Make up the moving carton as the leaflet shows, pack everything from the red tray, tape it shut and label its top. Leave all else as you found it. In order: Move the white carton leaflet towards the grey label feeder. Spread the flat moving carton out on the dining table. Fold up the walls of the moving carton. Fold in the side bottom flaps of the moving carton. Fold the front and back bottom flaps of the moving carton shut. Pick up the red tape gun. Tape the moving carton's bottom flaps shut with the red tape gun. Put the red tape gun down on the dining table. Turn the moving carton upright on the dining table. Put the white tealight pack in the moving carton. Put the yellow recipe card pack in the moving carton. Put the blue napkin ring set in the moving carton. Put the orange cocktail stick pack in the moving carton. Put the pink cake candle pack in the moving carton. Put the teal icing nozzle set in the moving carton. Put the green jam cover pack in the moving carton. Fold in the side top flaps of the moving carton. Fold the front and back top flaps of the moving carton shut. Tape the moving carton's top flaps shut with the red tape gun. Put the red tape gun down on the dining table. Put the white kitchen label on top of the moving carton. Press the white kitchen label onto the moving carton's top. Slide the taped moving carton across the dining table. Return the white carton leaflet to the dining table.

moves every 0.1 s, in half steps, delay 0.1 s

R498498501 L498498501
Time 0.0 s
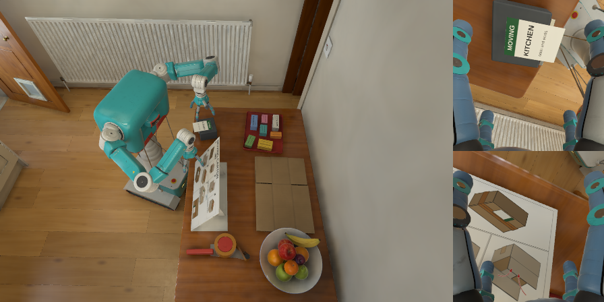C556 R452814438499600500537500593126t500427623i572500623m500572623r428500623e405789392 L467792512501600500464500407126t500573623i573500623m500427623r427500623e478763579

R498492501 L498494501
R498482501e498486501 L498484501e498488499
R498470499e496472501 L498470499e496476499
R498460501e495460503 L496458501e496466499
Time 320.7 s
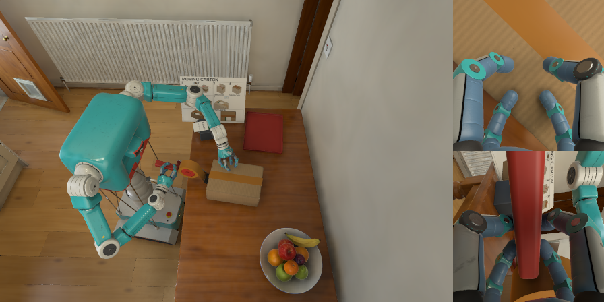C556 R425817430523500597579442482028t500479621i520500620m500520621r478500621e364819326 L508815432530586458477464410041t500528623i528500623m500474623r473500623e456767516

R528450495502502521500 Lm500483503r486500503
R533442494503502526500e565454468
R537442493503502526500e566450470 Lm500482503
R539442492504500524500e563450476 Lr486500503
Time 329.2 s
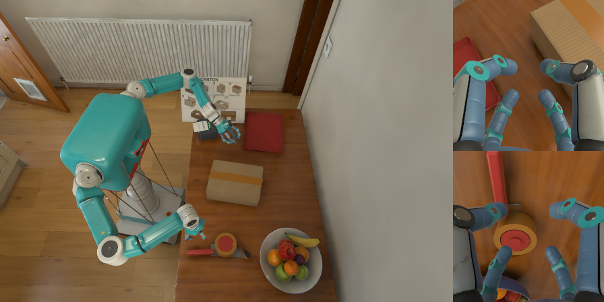C556 R467804337507600501566494575059t500463623i536500623m500536623r464500623e398755305 L514794462567563460490454412036t500525623i525500623m500476623r475500623e446763548

B477500500
R491492502 B464500500
L489492503498498499500 B453500500
L496496501 B447500500
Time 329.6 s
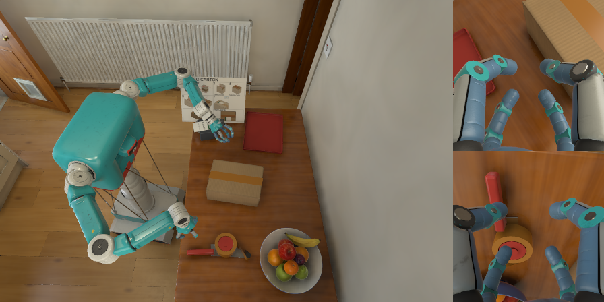C556 R452804340507600501566494575059t500463623i536500623m500536623r464500623e384755307 L499794465567563460490454412036t500525623i525500623m500476623r475500623e431763551

L498496499500500500500 B447500500
B452500501
L500498500 B462500501
B476500501
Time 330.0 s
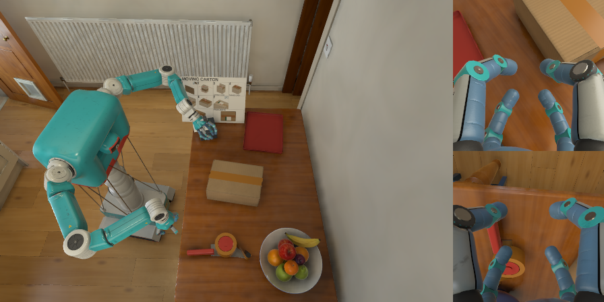C556 R434804343507600501566494575059t500463623i536500623m500536623r464500623e368755310 L480793468567563460490454412036t500525623i525500623m500476623r475500623e415763554

hold
hold
hold
hold
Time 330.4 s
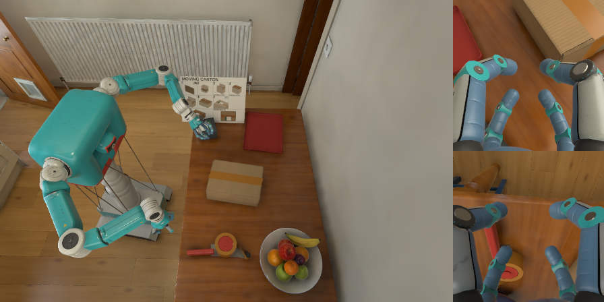C556 R430804344507600501566494575059t500463623i536500623m500536623r464500623e362755312 L477794469567563460490454412036t500525623i525500623m500476623r475500623e409763555

hold
hold
L475512537495498495500 B500500500
L449526573491494487500
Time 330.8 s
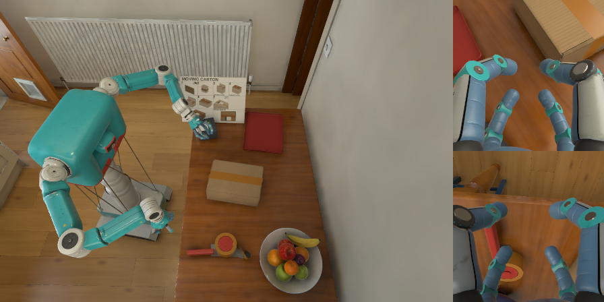C556 R430804344507600502566494575059t500463623i536500623m500536623r464500623e362755312 L476794469567562460490453412036t500525623i525500623m500476623r475500623e409763555

L437530588485488479500
L443530582482484474500
L457524559485488479500e421554553
L469512531488494484500e432586523
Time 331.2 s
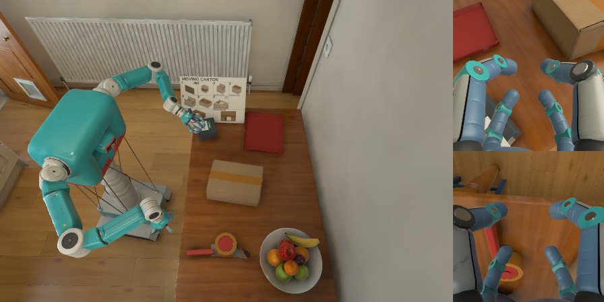C556 R430804344507600502566494575059t500463623i536500623m500536623r464500623e362755312 L463801488580545460490445417036t500525623i525500623m500476623r475500623e389773574

L477508525491496487500e421634495
L479508532493494488500e404656474
L480510536492492490500e401642459
L477514539489490487500e390630441
